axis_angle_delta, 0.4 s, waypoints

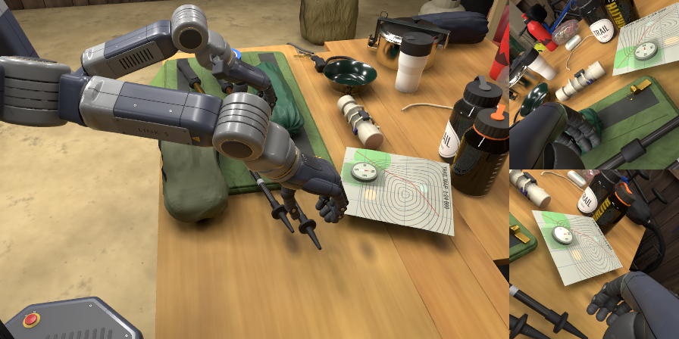R 650 -96 110, 1 0 -100, 98 17 1, 31, tips 15 24 124, 21 71 125, 4 70 125, -13 71 122, -28 73 109. L 600 194 111, 0 0 -100, -98 -18 0, 33, tips 14 -23 124, 21 -70 125, 4 -71 125, -13 -71 122, -28 -73 109. Camera 492 -580 634, 10 75 -65, 99 -15 -1

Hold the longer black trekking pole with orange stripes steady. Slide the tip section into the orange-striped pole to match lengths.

right position: -4.5 -2.3 5.7; rotation: 0.09 0.42 -0.90 0.5; gripper: 6.0; thumb: 0.0 -1.5 0.0; index: 0.0 1.3 0.0; middle: 0.0 1.4 0.0; ring: 0.0 1.4 -0.1; little: 0.0 1.3 0.0
left position: -4.9 -0.5 5.7; rotation: 0.20 0.56 -0.81 0.7; gripper: 6.0; thumb: 0.1 1.4 0.0; index: 0.0 -1.4 0.0; middle: 0.0 -1.3 0.0; ring: 0.0 -1.3 0.0; little: 0.1 -1.4 0.0
